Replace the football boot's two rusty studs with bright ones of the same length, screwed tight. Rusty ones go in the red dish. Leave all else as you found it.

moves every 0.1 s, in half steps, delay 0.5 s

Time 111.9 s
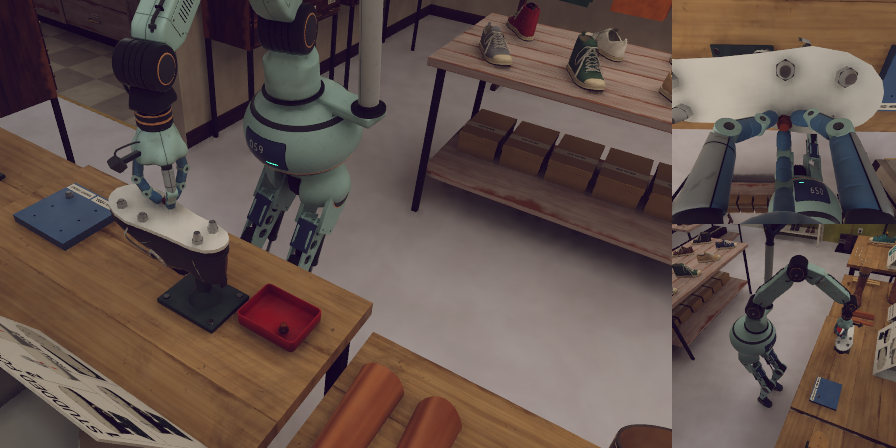C538 R436648454500600500458500591017t500484647i515509646m486508647e459538524

R500500500500412500500t500507497i493496496m508496495
R500500500500392500500i492496496m508495495
R500498500500390500500t500507497i491495496m509495495
R500498500500388500500t500508496i490494495m511494494
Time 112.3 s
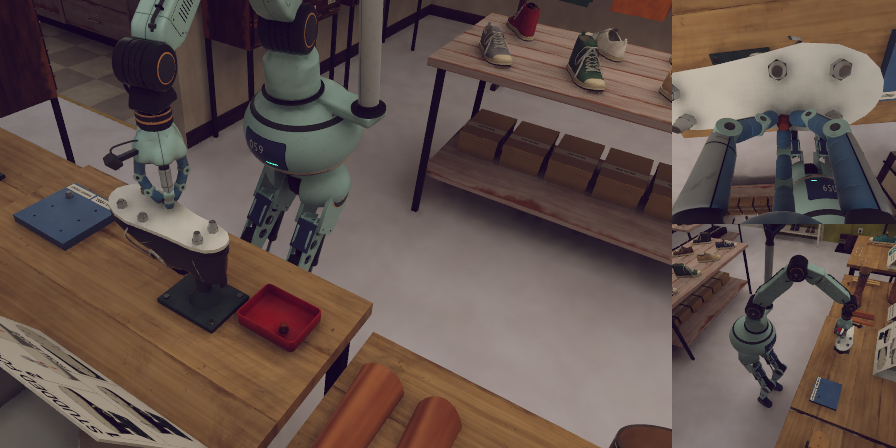C538 R436648454500600500462500592014t500484647i514508647m488507647e459538524

R500498500500390500500
R500498500500390498500
R500498500500388498500
R500498500500390500500
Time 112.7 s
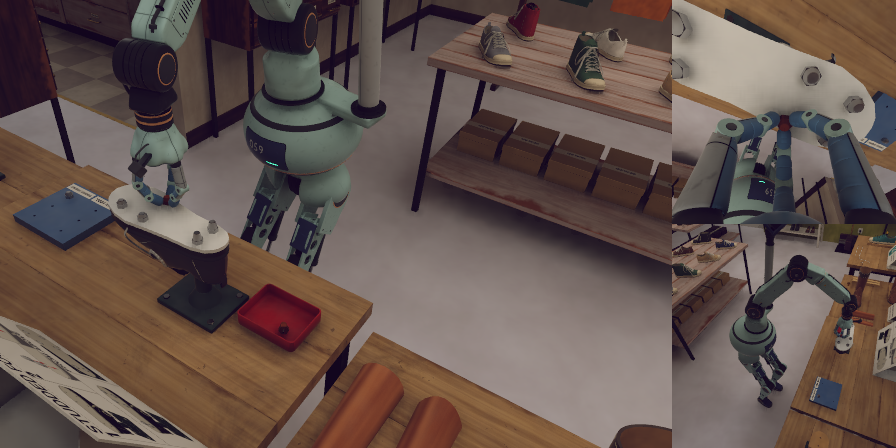C538 R436648454500600500414500552013t500486646i513508646m488507646e459538524

R500498500500390500500
R502498500500390498500
R502498500500390498500
R502498500500390500500
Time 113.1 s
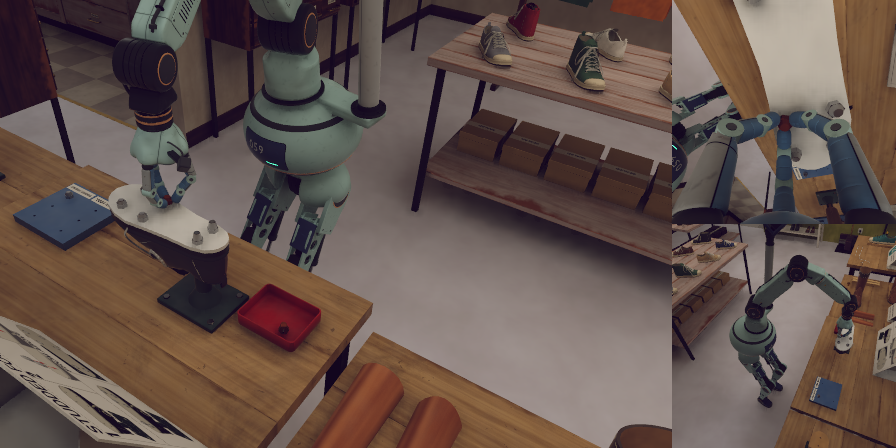C538 R435648454500600500404500471013t500486646i513508646m488507646e459538524

R502498500500390500500
R502498500500388498500
R502498500500388498500t500508496m512496494
R502498500500390500500
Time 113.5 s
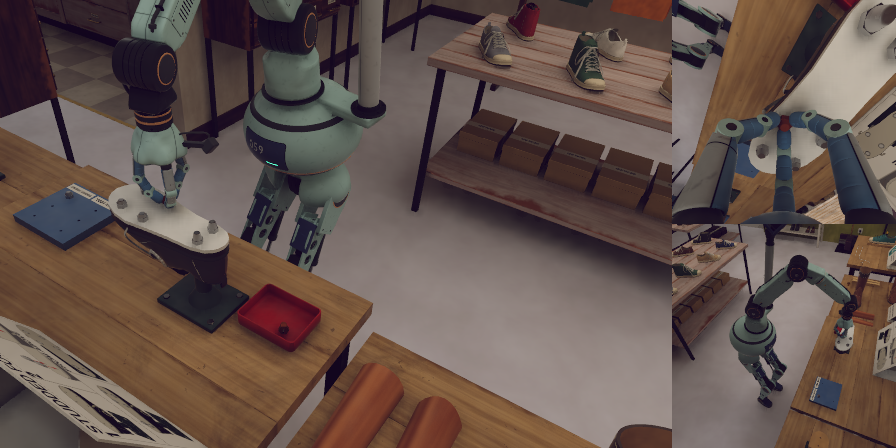C538 R435648454500600500466500406013t500486646i513508646m488507646e459538524

R502498500500390500500
R502498502500388500500
R502498502500388498500
R502498502500390498500
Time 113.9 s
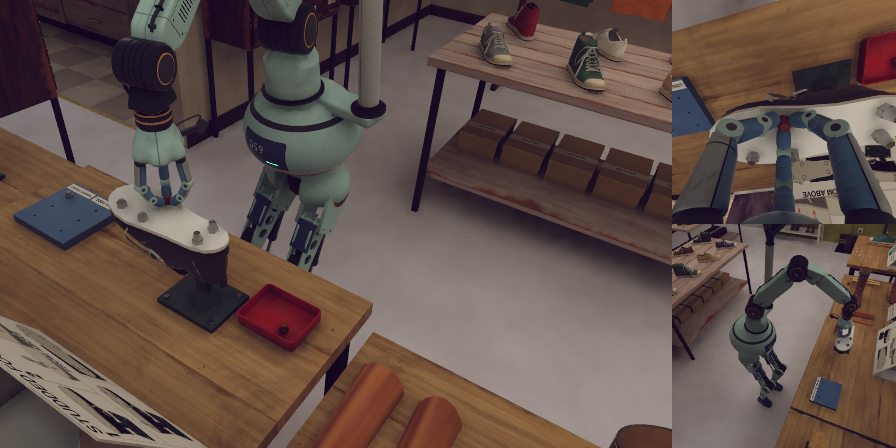C538 R435648454500600500537500407013t500486646i512508646m488507646e459538524

R502500502500390500500
R502500502500388500500
R502500502500390500500i489496494m511494494
R500500502500390500500
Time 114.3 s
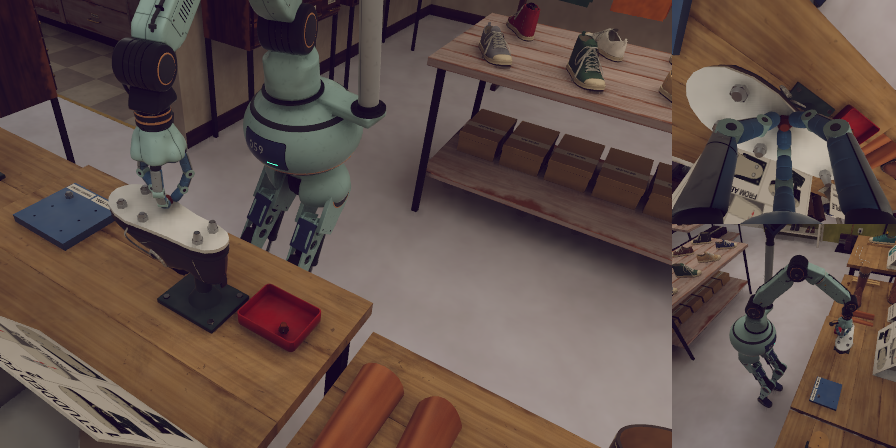C538 R435648454500600500593500464013t500486646i513508646m488507646e459538524

R500500502500396500500
R500500502500436500500
hold
hold
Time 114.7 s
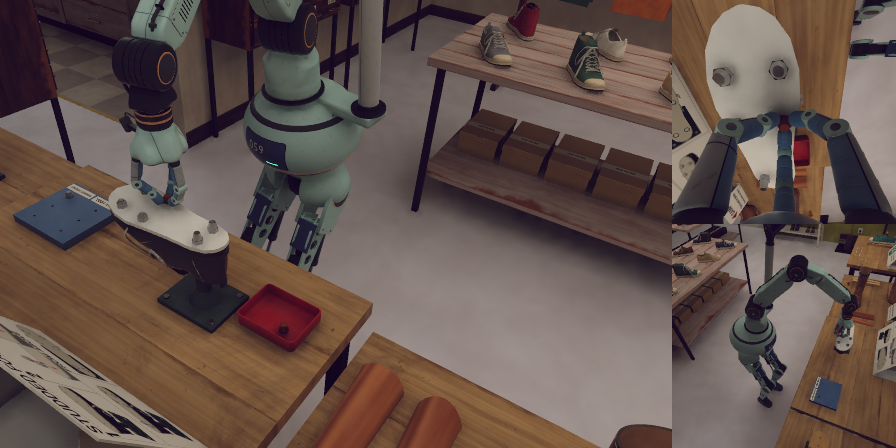C538 R435648454500600500589500545012t500486646i513507646m489508646e459538524

R500500502500500500500
hold
hold
R500498500
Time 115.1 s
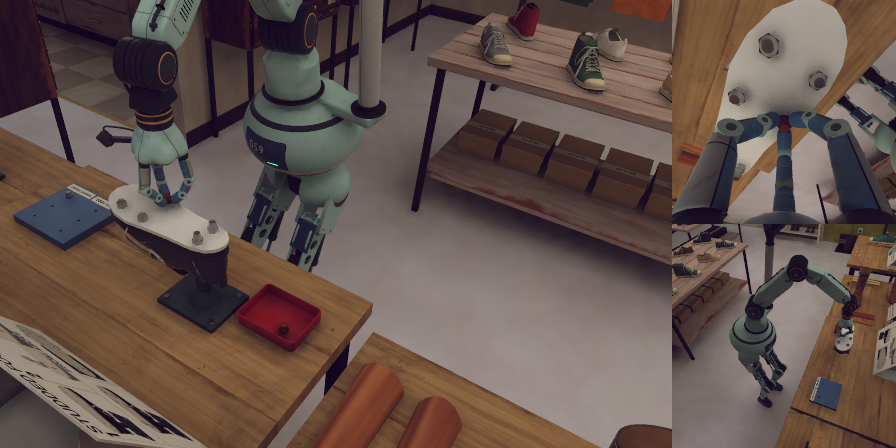C538 R436648454499600500549500587012t500486646i513508646m489507646e459538524

R500496500
R500494500
R500494500
R500492500
R500486500
R500476500
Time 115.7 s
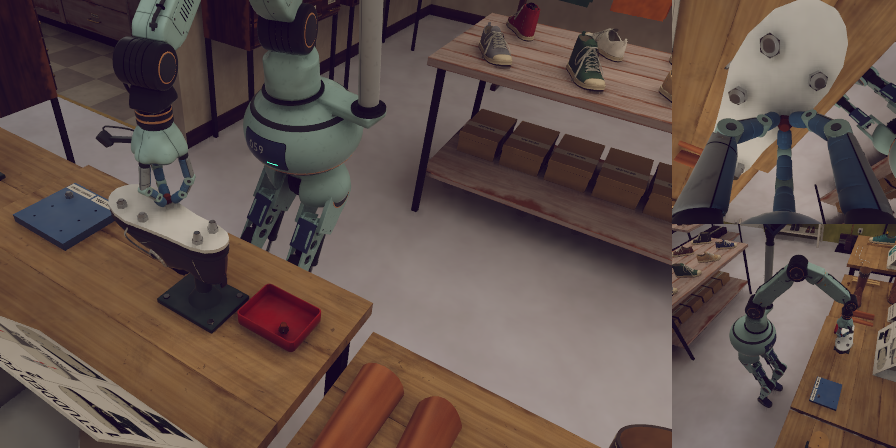C538 R435647454499600500548500588012t500486646i513508646m489507646e459538524

R502466500498502500500
R510454498486516501500
R524446493474534503500i489496495m511495495
R551448484464558497500
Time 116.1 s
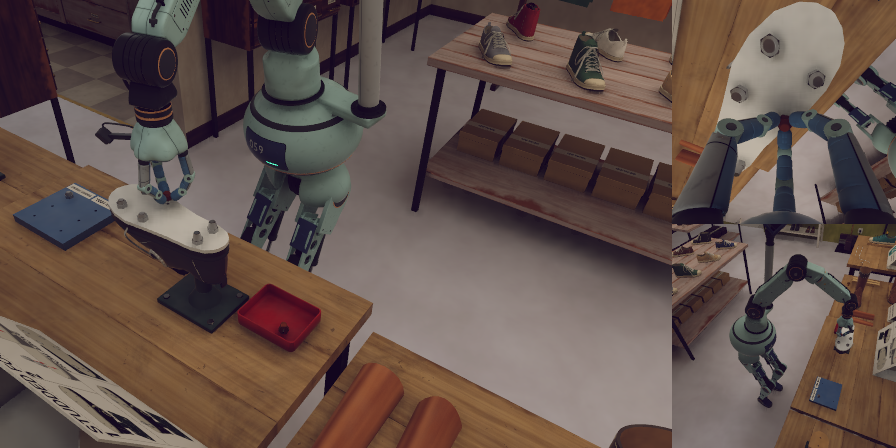C538 R435646454499600500549500587012t500486646i513508646m489508646e459538525

R577458473460576487500
R595472463463586475500
R606488458467590463500
R608500456472592455500
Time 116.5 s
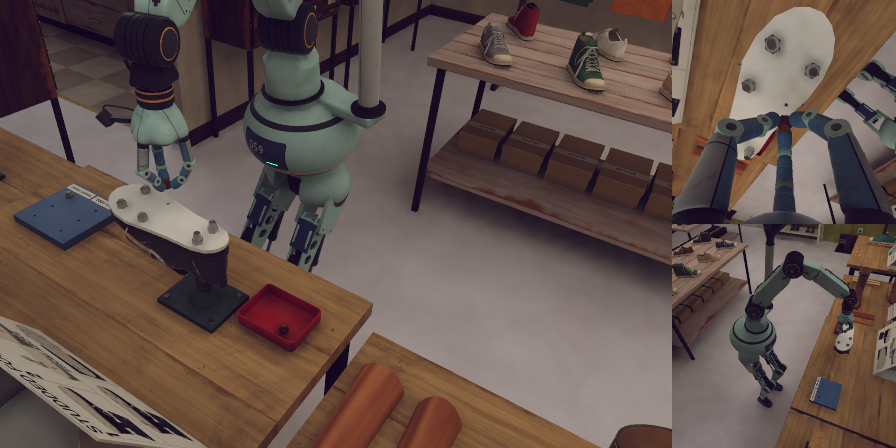C538 R437637453498600493556507583012t500486646i513508646m489508646e461534529

R606510456476592449500
R591524461480588445500
R577536467484586443500
R563546472488588440500
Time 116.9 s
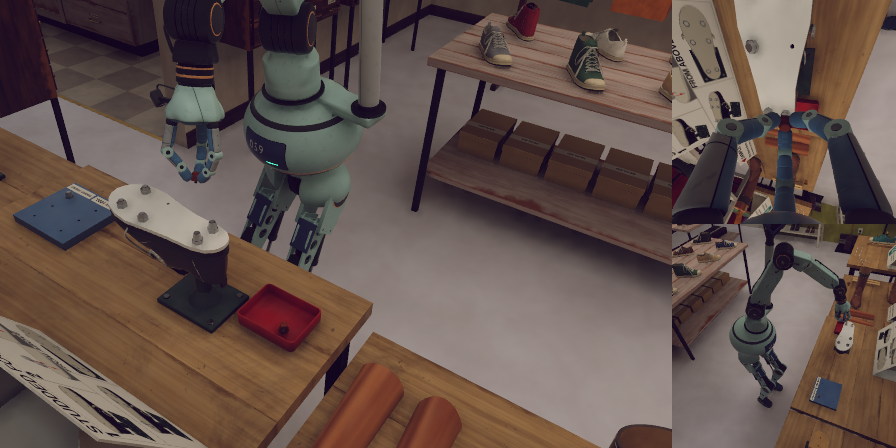C538 R454629445498594466593515535012t500487646i513508646m489508647e468526540

R551554478490586438500i488496495m511494494
R541558481492580438500
R535562485494576440500
R526562487498572444500
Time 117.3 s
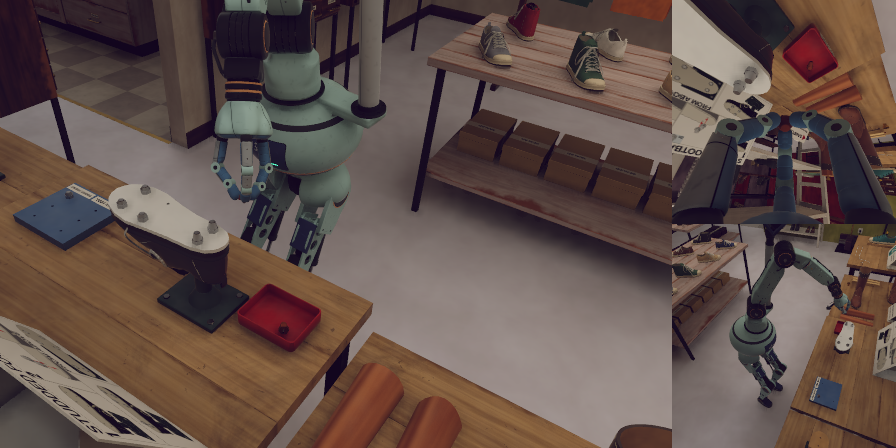C538 R476632436503586449593478469012t500487646i513508646m489508647e473526539

R522560491498566446500
R518560491498564446500
R514570493498570438500
R510576494498572436500
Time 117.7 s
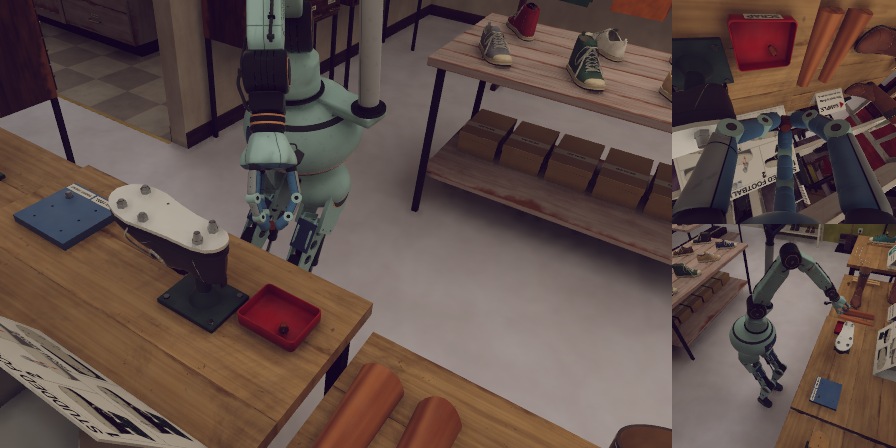C538 R486643430507580440540443429012t500487646i513509646m489508647e476530531

R506570496500564440500
R504558496500552450500
R502542498499538464500
R500528500499526476500
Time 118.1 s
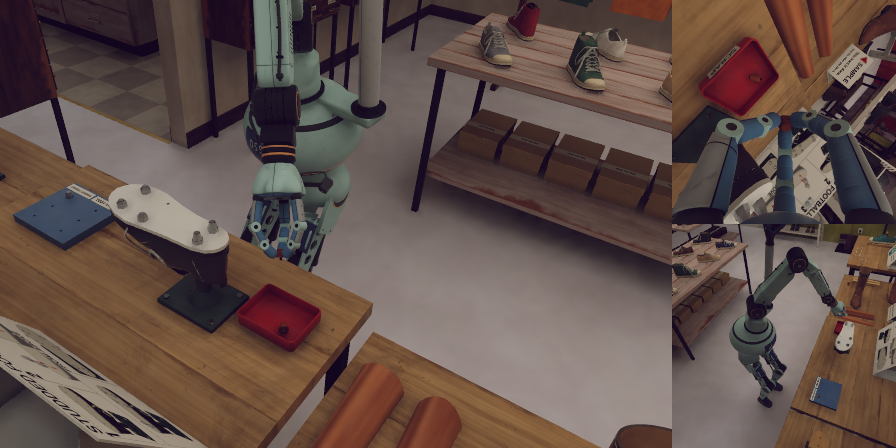C538 R490656428507575435475438426012t500487646i513509646m489508647e478537521

R500514500
hold
Rt500507497i487496494
hold
